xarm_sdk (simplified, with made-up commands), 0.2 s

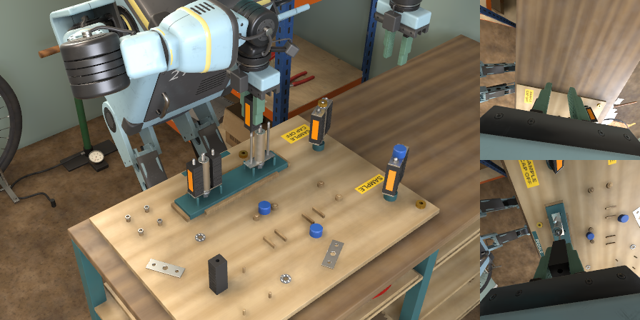R 379 -67 1024, 0 0 -100, 100 2 0, 25. L 436 299 1058, 0 0 -100, 100 1 0, 32. Base. Camera 1187 -723 1762, -61 47 -64, 61 79 0
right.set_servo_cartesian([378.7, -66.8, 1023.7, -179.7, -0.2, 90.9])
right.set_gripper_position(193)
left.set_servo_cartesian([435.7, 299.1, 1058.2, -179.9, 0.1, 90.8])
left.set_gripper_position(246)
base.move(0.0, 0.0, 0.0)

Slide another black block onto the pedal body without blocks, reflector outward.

right.set_servo_cartesian([378.3, -66.6, 1015.3, -179.6, -0.1, 90.9])
right.set_gripper_position(0)
left.set_servo_cartesian([435.8, 299.2, 1058.1, -179.9, 0.1, 90.8])
base.move(0.1, -0.1, 0.0)
